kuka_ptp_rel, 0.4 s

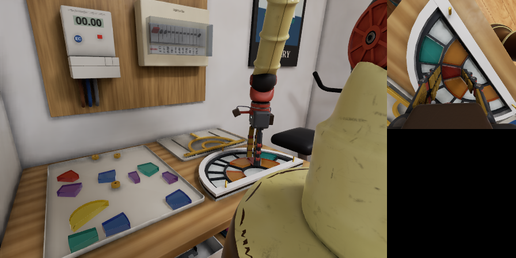R joints 56 21 39 91 1 28 91, 326 -442 40, 0 0 -100, -53 85 0, 59. Torso joints 292. Base. Camera 92 251 361, 57 -76 -30, -80 -60 0

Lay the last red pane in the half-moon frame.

PTP_REL {A1 -2.26, A2 -1.82, A3 -0.38, A4 1.23, A5 -0.10, A6 1.05, A7 0.35}
GRIP(66.5)
